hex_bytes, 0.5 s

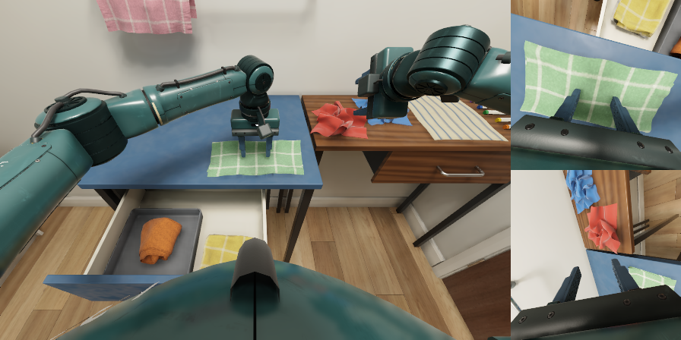R 233 239 432, 0 64 77, 0 77 -64, 56. L 1 395 422, 1 100 0, -100 1 -1, 56. Base. Head 0 48. Camera 593, 0 74 67, 100 0 0

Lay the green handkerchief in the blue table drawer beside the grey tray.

8008008008008008007D07FF8028488008008007E4800800800800800
